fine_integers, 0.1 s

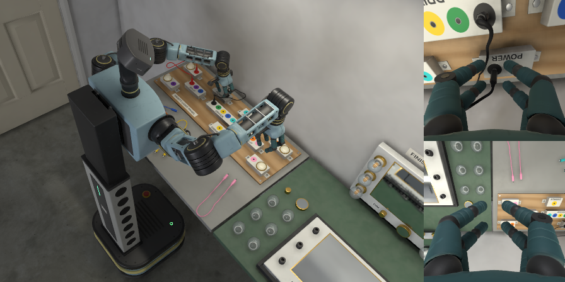R 322 -459 389, 0 0 -100, 0 100 0, 20, tips 19 -18 131, 19 18 131, -19 18 131, -19 -18 131. L 611 46 80, 17 -2 -98, 14 99 0, 25, tips 19 21 131, 19 -21 131, -19 -21 131, -19 21 131. Base. Camera -455 -930 1500, 44 43 -79, 75 -65 7
32233,-45866,38912,7,-31399,-25,2008,1858,-1794,13127,1857,1834,13119,-1857,1834,13119,-1857,-1834,13120,61126,4593,7950,2016,29579,-114,2504,1851,2057,13117,1857,-2067,13132,-1857,-2081,13123,-1857,2124,13136,0,0,0

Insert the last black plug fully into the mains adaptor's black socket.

32232,-45874,38906,6,-31409,-18,2007,1858,-1814,13133,1857,1857,13136,-1857,1857,13136,-1857,-1857,13136,61247,4488,7880,2015,29580,-111,2489,1851,2064,13114,1857,-2045,13132,-1857,-2107,13102,-1857,2141,13176,-5,2,1
